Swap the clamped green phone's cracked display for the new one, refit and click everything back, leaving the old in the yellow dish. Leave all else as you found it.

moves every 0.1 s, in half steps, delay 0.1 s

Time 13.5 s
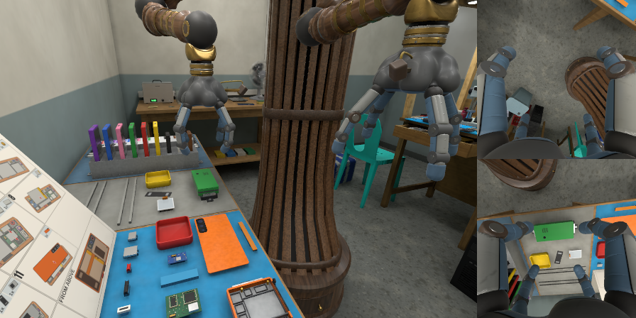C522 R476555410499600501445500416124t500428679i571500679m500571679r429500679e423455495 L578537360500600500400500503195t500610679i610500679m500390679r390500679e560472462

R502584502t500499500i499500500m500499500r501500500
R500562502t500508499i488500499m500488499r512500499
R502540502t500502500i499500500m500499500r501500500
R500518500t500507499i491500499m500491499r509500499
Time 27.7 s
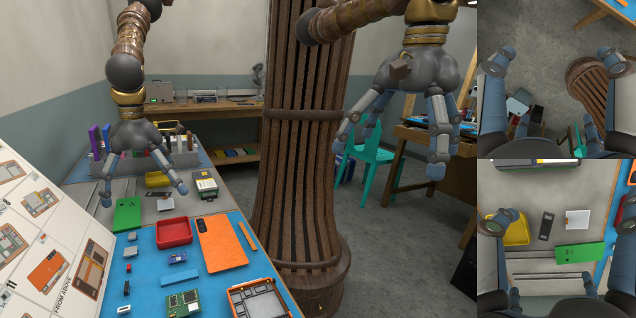C522 R437576393500600500451500413183t500399679i646500658m500601679r354500657e423454483 L578537360500600500400500503195t500610679i610500679m500390679r390500679e560472463

R566498513498530500500t500506500m500489500
R577498514498534500500t500505500m500489500e525534517
R581498513500536500500t500505500m500489500e526536513
R581498513500534498500t500506500m500489500e530540512
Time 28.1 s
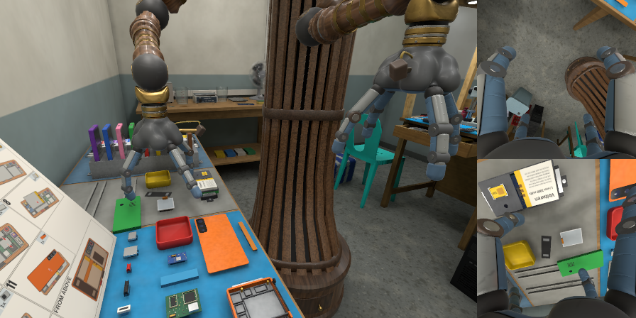C522 R451576395500600499433499426160t500408679i646500658m500588679r354500657e427460487 L578536360500600500400500503195t500610679i610500679m500390679r390500679e560472463

R583498513500534498500t500507500m500489500e534542515
R581498515500534500500t500508500m500489500
R577498514500534500500t500508500m500488500e529532504
R570498513500534500500t500508500m500488500e513514494
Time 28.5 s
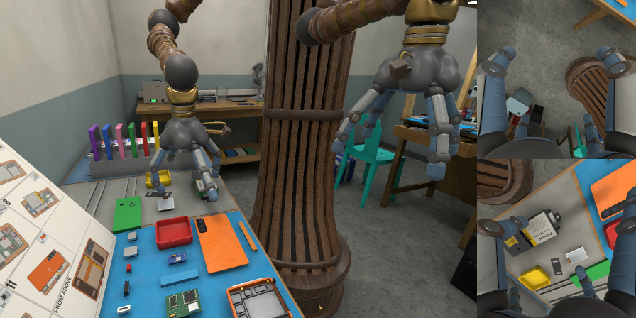C522 R469576398501600499416500446139t500417679i646500658m500575679r354500657e434469491 L578537360500600500400500503195t500610679i610500679m500390679r390500679e560472463

R556498511500532500500t500508500m500488500e507506489
R540500509500526498500t500508500m500488500e498498486
R523500505500518498500t500508500m500488500e492494487
R510498503t500510500m500488500e495494491
